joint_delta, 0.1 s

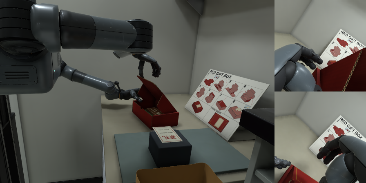R joints 91 13 -83 87 44 -78 93, 571 211 1093, 13 3 -99, 98 12 14, 61, tips 17 9 124, 27 86 125, 6 86 125, -16 86 121. L joints -4 56 -26 108 97 14 27, 579 257 946, 57 -79 -21, -82 -55 -16, 83, tips 18 3 124, 28 -97 125, 6 -96 125, -17 -97 121. Torso joints 730. Base. Camera 210 -699 1275, 30 91 -27, 95 -30 5

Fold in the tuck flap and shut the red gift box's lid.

R490508490532491492524492t499504500i500495500m500495500r500495500 L499490495491461506523500t489500499i500501500m500500500r500500500 T499
